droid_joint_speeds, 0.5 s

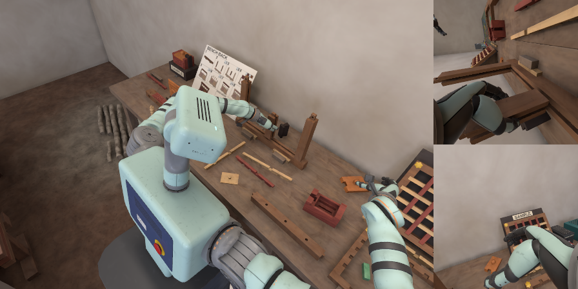R joints 20 98 -1 119 78 -43 118, 537 -329 342, 47 67 -57, 82 -58 0, 70, tips 12 -2 105, 20 81 105, 5 81 105. L joints 78 53 -79 70 123 -19 -90, 709 178 125, 76 3 -65, -5 100 -1, 28, tips 13 -19 104, 20 -58 105, 6 -60 105. Torso joints 215. Base. Camera -130 -373 1001, 45 52 -72, 75 -66 0

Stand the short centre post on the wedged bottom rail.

[0.00, 0.00, 0.00, 0.00, 0.00, 0.00, 0.00, 0.13, 0.000, 0.000, 0.000, 0.000, 0.000, 0.000, 0.000, 0.000, 0.000, -0.05, -0.03, 0.04, -0.04, 0.00, 0.00, -0.05, 0.84, 0.000, 0.000, 0.000, 0.000, 0.000, 0.000, 0.000, 0.000, 0.000, 0.000, 0.000, 0.000, 0.000]
